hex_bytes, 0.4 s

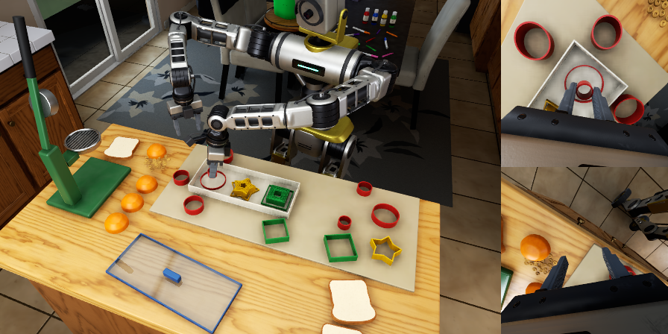R -228 821 1048, 0 100 0, 91 0 42, 64. L -129 840 856, -17 98 -2, -9 0 100, 30. Base. Camera 1843, 0 69 72, 100 1 0

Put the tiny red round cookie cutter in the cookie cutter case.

8008008008008008006AA7D68078DC800800800D4B800800800
